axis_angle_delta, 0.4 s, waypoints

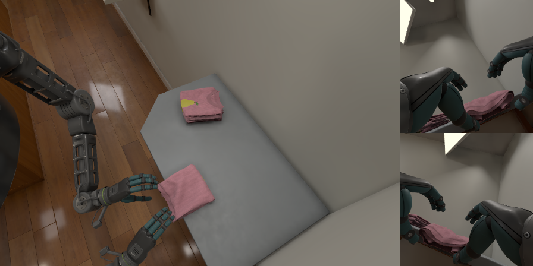R 371 -202 31, 77 53 -36, 37 8 92, 80, tips 15 -1 124, 21 94 125, 4 94 126, -13 95 121. L 353 -107 31, 92 -17 -36, -37 -7 -93, 80, tips 15 1 124, 21 -94 126, 4 -94 126, -13 -95 121. Base. Camera 421 -390 816, 18 50 -85, 95 -30 2

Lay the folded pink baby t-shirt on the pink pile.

right position: 1.0 0.3 -3.1; rotation: 0.23 -0.97 -0.03 3.9; thumb: 0.0 0.0 0.0; index: 0.0 0.0 0.0; middle: 0.0 0.0 0.0; ring: 0.0 0.0 0.0
left position: 1.0 0.2 -3.2; rotation: 0.24 -0.97 -0.01 3.9; thumb: 0.0 0.0 0.0; index: 0.0 0.0 0.0; middle: 0.0 0.0 0.0; ring: 0.0 0.0 0.0
base: 0.0 0.0 0.0
